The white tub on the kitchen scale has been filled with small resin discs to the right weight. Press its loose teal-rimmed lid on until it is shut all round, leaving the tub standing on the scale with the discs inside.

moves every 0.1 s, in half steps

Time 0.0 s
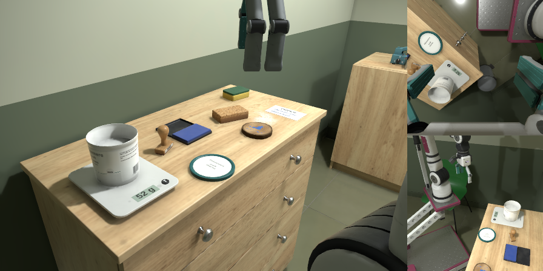C528 R518525357500600500505500400120e549456276

R502498501
R499506513500508500500
R493520534503522499500
R487536557503532499500
R484548576503532499500
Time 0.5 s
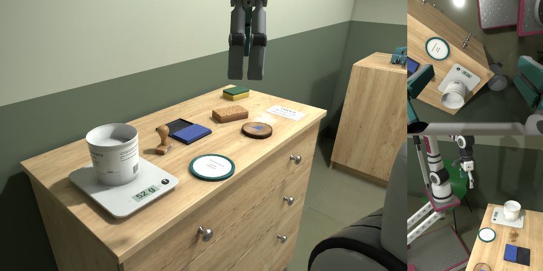C528 R516531366501600501488501401120e545455283

R482556586503532499500
R482558588504532500500
R482560586504534500500
R482562581505534498500
R484568578505532498500
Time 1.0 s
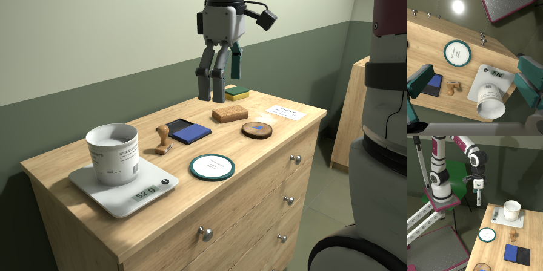C528 R510549390503600503458504409120e532457307

R485576574504532500500
R487580564504532500500
R489584558504532500500
R490590550504532500500
R492596540505532498500
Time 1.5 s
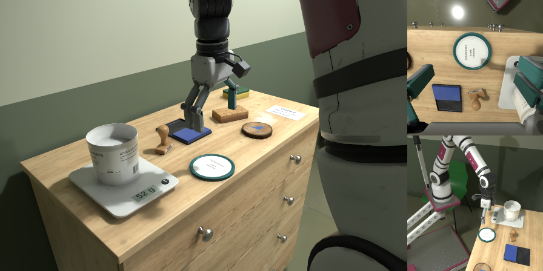C528 R507573406506600503432506427120e521466329

R495596528505532498500
R497592518504532500500
R499578508504534500500
R501558503505532498500
R501534498504524500500e488514514
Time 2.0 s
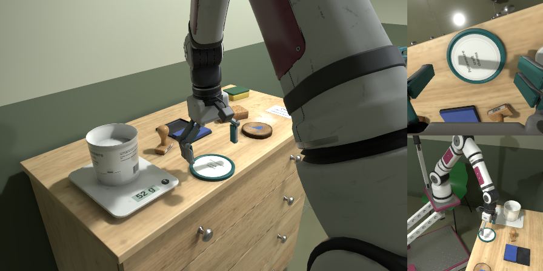C528 R506595410509600504414510450120e511477342

hold
R503498499
hold
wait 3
R503494497
R503492497
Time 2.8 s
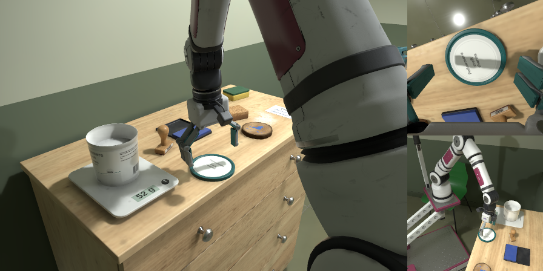C528 R506595410508600505413510453120e511477342

hold
hold
R500500500
R499510502
R499522502
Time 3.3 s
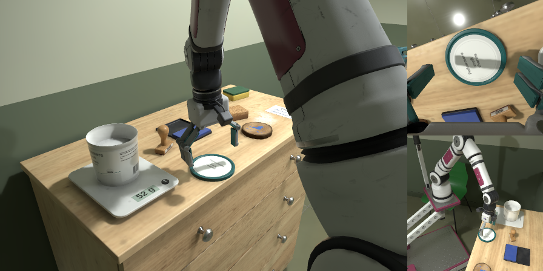C528 R506596410508600505413510453120e511477343

R500528504
R500528504
R498522504
R499516502
R502512501
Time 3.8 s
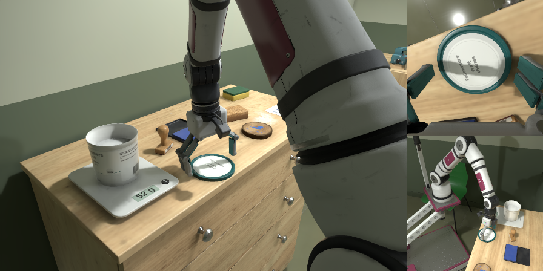C528 R505604411508600505413510452120e509482347

R504510502
R507506503
R510502502498500504500
R508502501497500507500
R504502500494500509500
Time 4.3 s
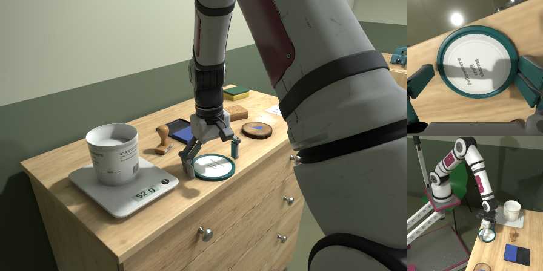C528 R506606412506600504412507452120e511483350

R503502499494500509500
R501502498496500509500
R501500498
hold
hold
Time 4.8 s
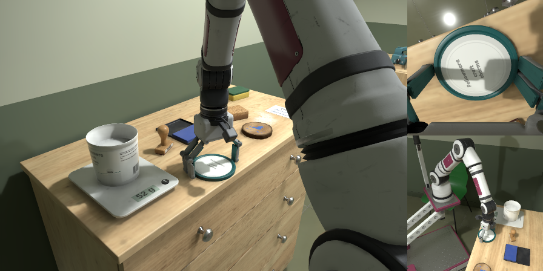C528 R507607412500600500412501452120e515483352

R503496499500500500476
hold
hold
hold
hold
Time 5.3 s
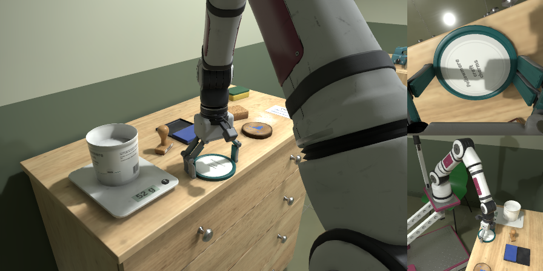C528 R507607412500600500412500452116e515483352

hold
R501480498
R498460499
R494438500
R489422500
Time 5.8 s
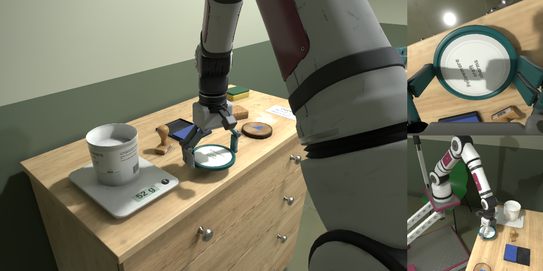C528 R506598412500600501412501452116e515480348

R485412500
R476410501
R463412500
R452420500
R437432500
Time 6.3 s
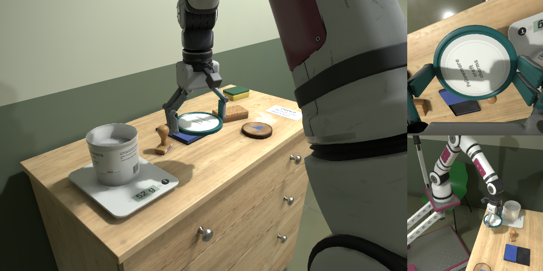C528 R496575413501600501412501452116e515473338

R428444503
R419458504
R415470502499500502500
R428482501
R448490500
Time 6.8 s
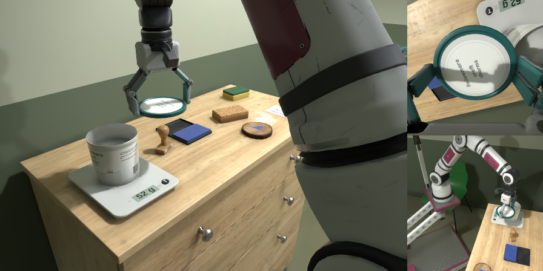C528 R475567413500600500412500453116e507475337

R472496499
hold
hold
hold
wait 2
R504496500
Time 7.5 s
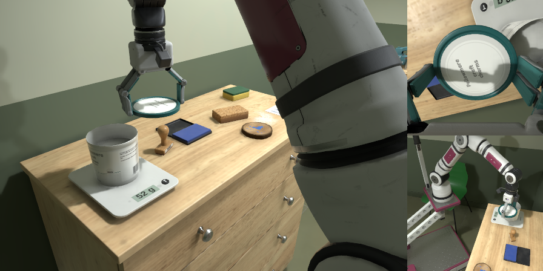C528 R473567413500600500412500452116e506476338

hold
hold
hold
R486498488499500502500
R467500474498500504500
